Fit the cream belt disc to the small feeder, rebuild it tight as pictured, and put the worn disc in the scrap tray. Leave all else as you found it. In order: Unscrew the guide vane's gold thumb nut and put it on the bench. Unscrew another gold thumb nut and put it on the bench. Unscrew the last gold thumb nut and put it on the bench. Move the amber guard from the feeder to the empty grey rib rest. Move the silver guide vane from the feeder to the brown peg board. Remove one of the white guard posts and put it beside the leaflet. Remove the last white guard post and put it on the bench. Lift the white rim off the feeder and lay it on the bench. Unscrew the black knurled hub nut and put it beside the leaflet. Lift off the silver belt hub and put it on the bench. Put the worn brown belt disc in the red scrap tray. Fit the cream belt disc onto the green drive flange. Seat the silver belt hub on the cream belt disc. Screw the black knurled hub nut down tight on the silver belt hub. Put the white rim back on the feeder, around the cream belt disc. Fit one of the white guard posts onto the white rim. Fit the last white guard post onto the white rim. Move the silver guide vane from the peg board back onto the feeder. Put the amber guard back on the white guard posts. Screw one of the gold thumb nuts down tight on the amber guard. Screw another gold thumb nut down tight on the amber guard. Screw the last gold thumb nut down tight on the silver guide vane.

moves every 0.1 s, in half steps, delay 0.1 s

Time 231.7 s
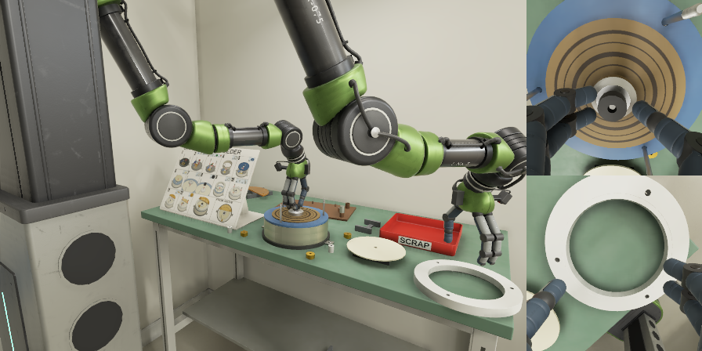C511 R612572417500600500514500401093t500444645i512554647m488555646e532503377 L525570499497600497566505575034t500526646i512475646m488476646e438504449

hold
hold
L496498499500498500500t500494500i500505500m500505500
L496498499500496500500
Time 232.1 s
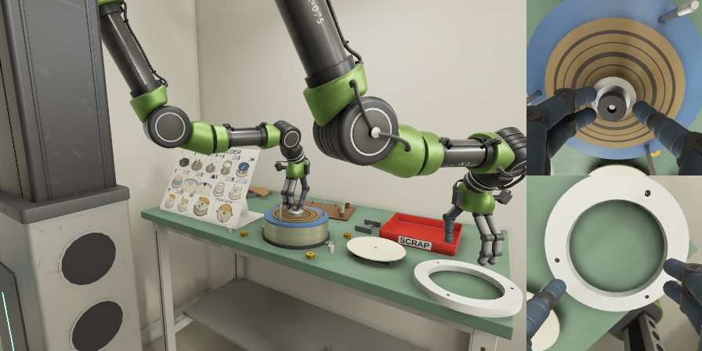C511 R612572417500600500514500401093t500444645i512554647m488555646e532503377 L525570499497600497567504574033t500526646i512475646m488476646e437504449

Lt500494500
L498500499500496500500t500494500i500505500m500505500
L498500499500496500500t500499499i500505500m500505500
L498500499500492500500m500500501
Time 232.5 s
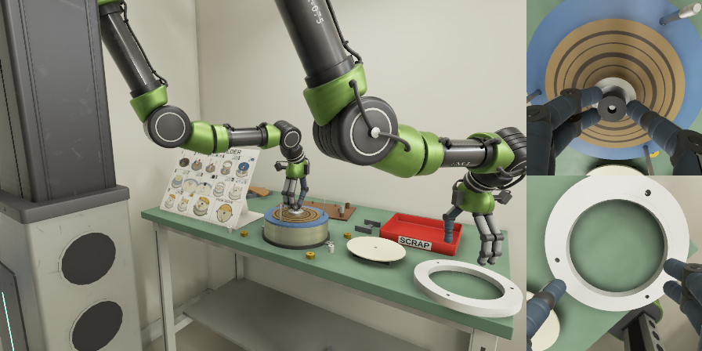C511 R612572417500600500514500401093t500444645i512554647m488555646e532503377 L525570499497600497566504575021t500519646i512481647m488481647e438504449

L496498499500474500500t500496498i500501499m500502499
L496498499500448500500t500491498i500503499m500505498
L496498499500414500500t500488497i500505498m500508497
L496498501500386500500t500491498i500504499m500506498
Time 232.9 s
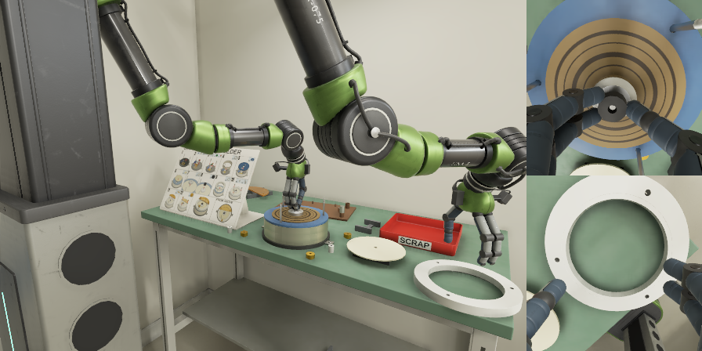C511 R612572417500600500514500401093t500444645i512554647m488555646e532503377 L525570499498600496551505586020t500519645i512483646m488481647e439504449

L494498500500366500500t500491497i500505498m500508497
L494498498502358501500t500490497i500506498
L494498498502356501500t500489496m500509497
L494498498501356502500i500506498
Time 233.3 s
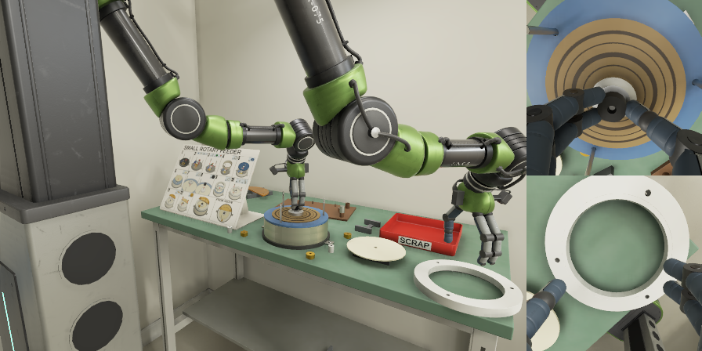C511 R612572417500600500514500401093t500444645i512554647m488555646e532503377 L524570499502600495479505598019t500518645i512483646m488482647e447500451

L494498498499358502500
L494498498499356502500
L497498497499356502500
L497496497499356502500
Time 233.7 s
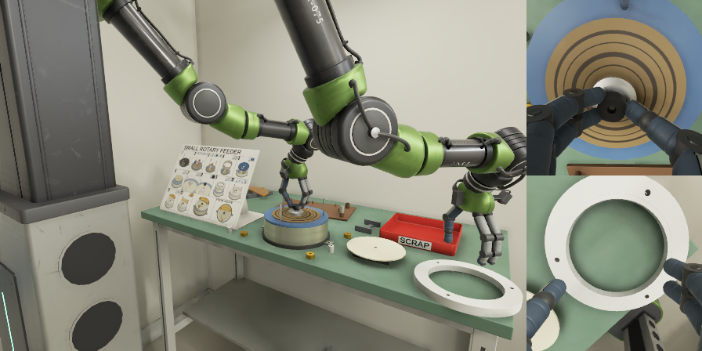C511 R612572417500600500514500401093t500444645i512554647m488555646e531503377 L524570499505600498414505551018t500518645i512483646m488482646e459491456

L497496497499356502500
L495498496498358501500
L495498496498356501500
L495496496498356499500
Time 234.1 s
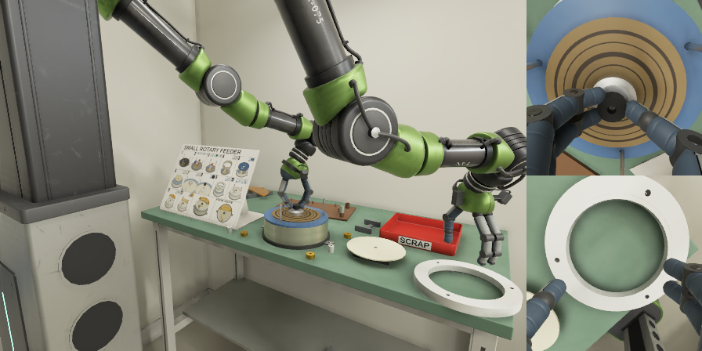C511 R612572417500600500514500401093t500444645i512554647m488555646e531503377 L525570499504600503404505472018t500518645i512483646m488482647e468480465

L497496497498356499500
L497498497496356499500
L496498499497356497500
L496498499499356498500
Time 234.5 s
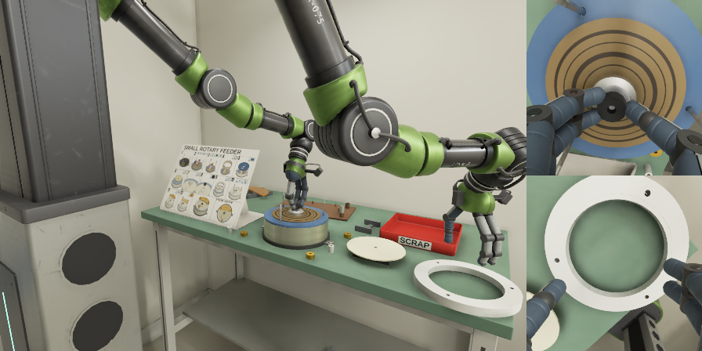C511 R612572417500600500514500401093t500444645i512554647m488555646e531503377 L525570498501600505456505410018t500518645i512483646m488481647e464482469

L498498499499356498500
L498498499499356498500
L500498500499356498500
L498498499499356498500
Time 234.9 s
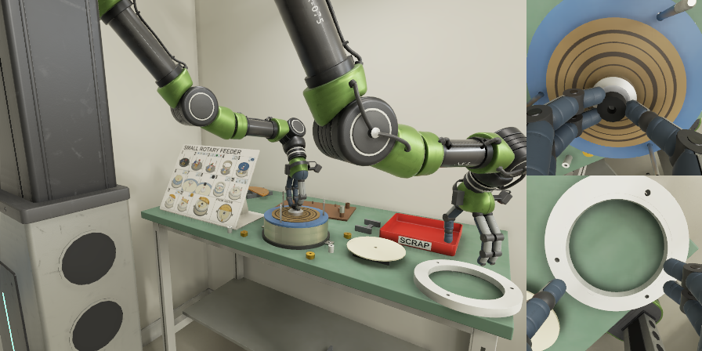C511 R612572417500600500514500401093t500444645i512554647m488555646e531503377 L525570499497600505536506407018t500518645i512483646m488481647e452493465

L498498499499356496500
L498498501501356496500
L496498501501356496500
L498498501501364496500
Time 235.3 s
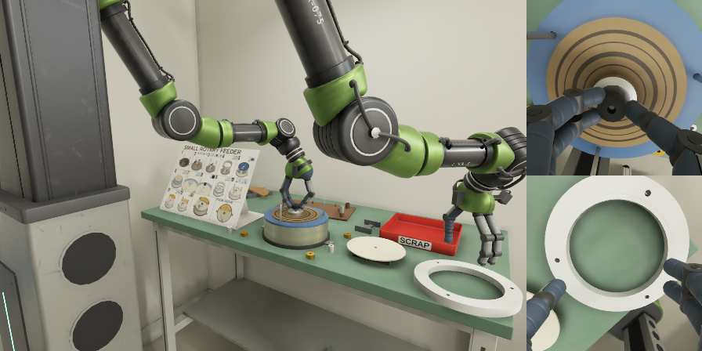C511 R612572417500600500514500401093t500444645i512554647m488555646e531503377 L525570499494600501593506464018t500518645i512483646m488481647e441501458

L498498499501402496500t500490497m500510496
L500498500501446496500
hold
hold
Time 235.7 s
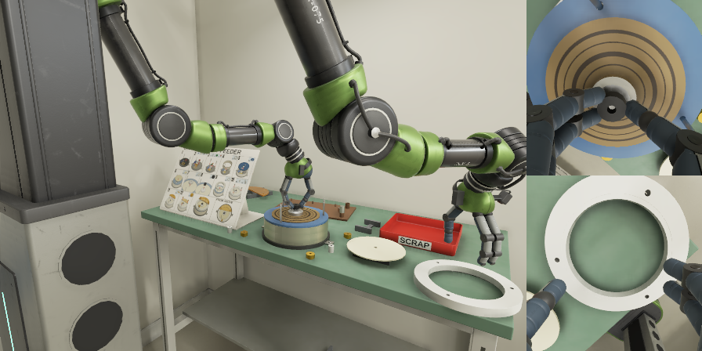C511 R612572417500600500514500401093t500444645i512554647m488555646e531503377 L525570499495600499599505516018t500518645i512483646m488482646e437504452

hold
Lt500493498i500503499m500507498
Lt500497499i500502500m500504499
L496498499500502500500t500499500i500501500m500501500
L496498499500516500500t500501500i500499500m500499500
L497498497500538500500t500503500i500497500m500497500
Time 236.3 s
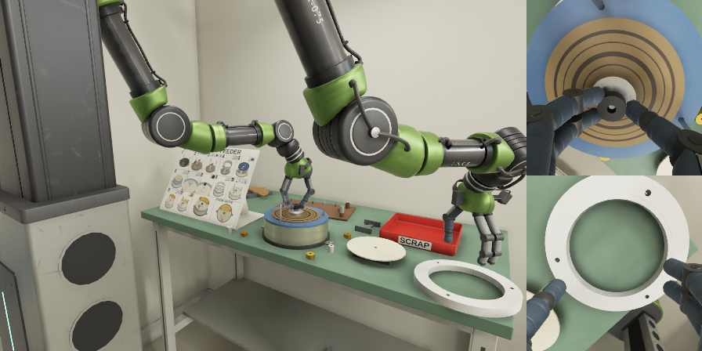C511 R612572417500600500514500401093t500444645i512554647m488555646e531503377 L525570499496600499599504516020t500519646i512482646m488481647e436504452

L497498497500568500500t500504500i500496500m500496500
L497498497500600500500t500506500i500494500m500495500
L497498497500624500500i500496500m500497500
L498498499499638498500i500497500
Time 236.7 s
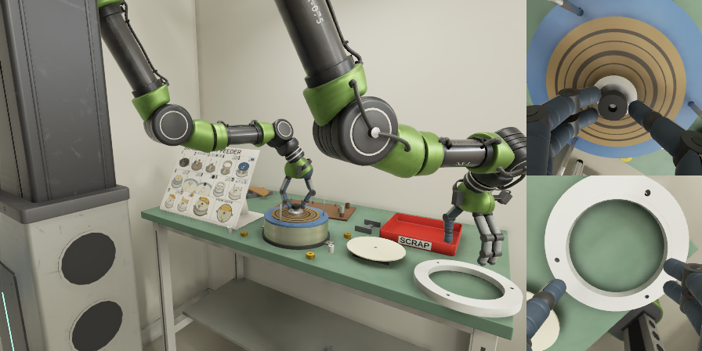C511 R612572417500600500514500401093t500444645i512554647m488555646e532503377 L525570499495600501599505484028t500523646i512478646m488477647e438503454

L497498497499644498500
L497496497498644499500
L497496497498644499500
L494496498498644501500
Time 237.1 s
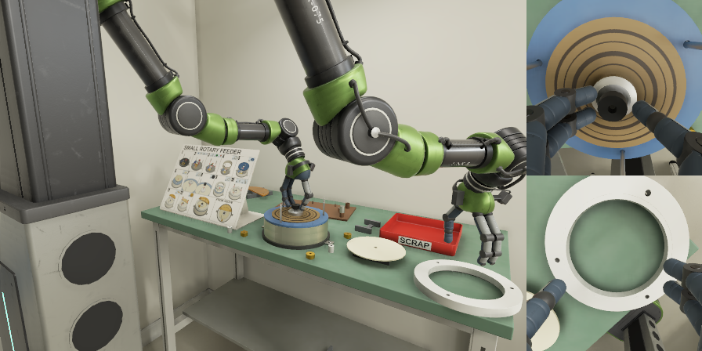C511 R612572417500600500514500401093t500444645i512554647m488555646e532503377 L525570498497600505556505417034t500526646i512475646m488476647e446497462

L494496498498644501500
L494496500499642502500
L494496498499642502500
L492496500499642502500
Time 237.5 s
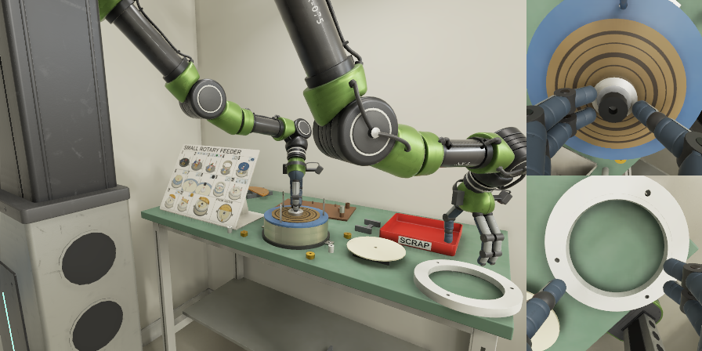C511 R612572417500600500514500401093t500444645i512554647m488555646e531503377 L525570499502600505477505403034t500526646i512475646m488476647e459486468

L492496500499644502500
L492496500499644502500
L494496500501644502500
L494496500502644501500
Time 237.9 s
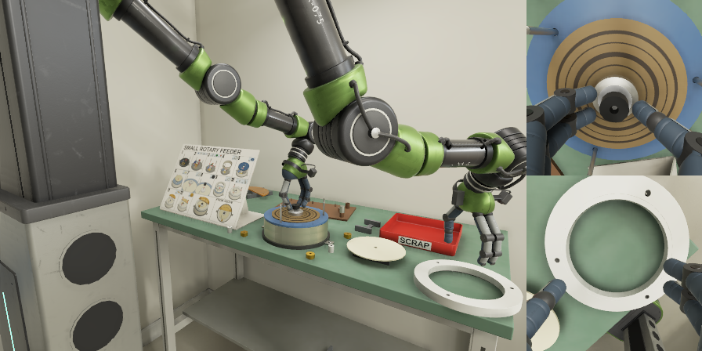C511 R612572417500600500514500401093t500444645i512554647m488555646e531503377 L525570499505600502413505451034t500526646i512475646m488476647e468478468

L496496501502644501500
L493498502502644501500
L497498503504644499500
L497498503504644499500
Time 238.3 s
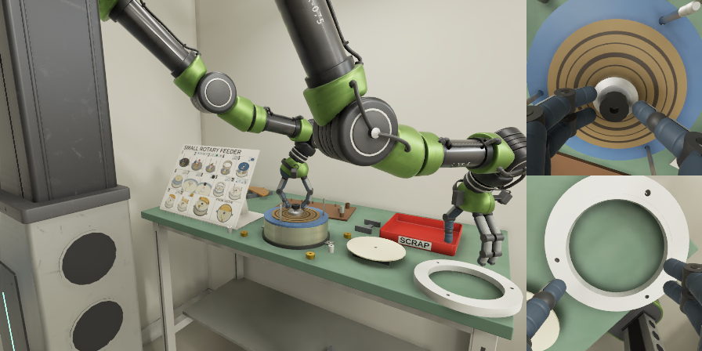C511 R612572417500600500514500401093t500444645i512554647m488555646e531503377 L524570499505600497405505531034t500526646i512475646m488476647e464486460

L498498501502644499500
L498498501502644499500
L499498502502644499500
L500498500503644497500
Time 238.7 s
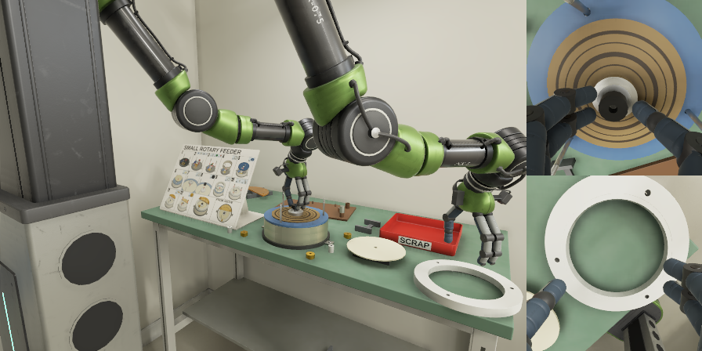C511 R612572417500600500514500401093t500444645i512554647m488555646e531503377 L524570499501600494459506591034t500526646i512475646m488476647e452496453

L500498500503644497500
L500498500501644496500
L499498502501618496500
L501496502501574496500
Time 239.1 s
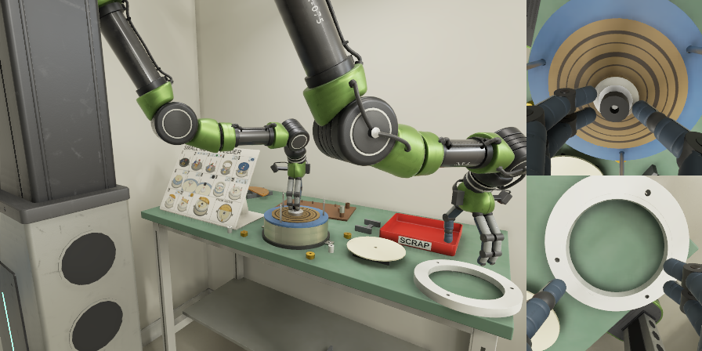C511 R612572417500600500514500401093t500444645i512554647m488555646e531503377 L525570499497600495540506591034t500526646i512475646m488476647e441503449

hold
L500498500501510496500
hold
hold
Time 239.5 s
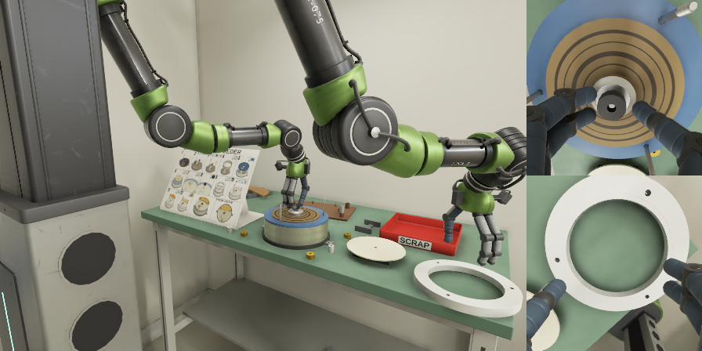C511 R612572417500600500514500401093t500444645i512554647m488555646e532503377 L525570499497600497567505574034t500526646i512475646m488476647e438504449

L496498499500498500500t500495500i500504500m500505500
L494498498500496500500t500494500i500505500
Lt500494500m500505500
L496500499500496500500t500494500i500505500m500506500
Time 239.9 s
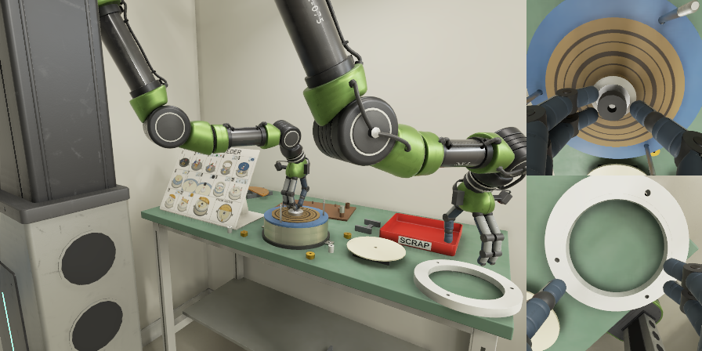C511 R612572417500600500514500401093t500444645i512554647m488555646e531503377 L525570499497600497567504574027t500523646i512478646m488479647e438504449

L498500499500496500500t500499500i500505500m500505500
L496500499500490500500i500505500m500501499
L496498499500474500500t500496499i500501500m500503499
L496498501500450500500t500491497i500503499m500505498
